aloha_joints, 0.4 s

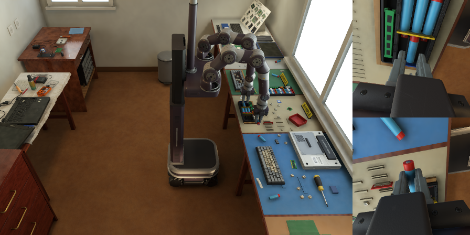R joints 9 35 47 84 -1 13 82, 410 -244 102, 1 0 -100, -100 -1 -1, 17. L joints -26 59 19 97 -2 5 -62, 383 35 55, 0 0 -100, -100 -1 0, 24. Torso joints 800. Base. Camera -176 -1720 1435, 1 75 -66, 100 -1 0
[-0.446, 1.023, 0.335, 1.701, -0.034, 0.082, -1.079, 0.26, 0.151, 0.610, 0.818, 1.474, -0.015, 0.230, 1.429, 0.18, 0.800, 0.000, 0.000, 0.000]

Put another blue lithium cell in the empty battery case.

[-0.210, 0.910, 0.314, 1.764, 0.002, 0.163, -1.313, 0.26, -0.103, 0.606, 0.822, 1.489, 0.013, 0.219, 1.654, 0.00, 0.800, 0.000, 0.000, 0.000]
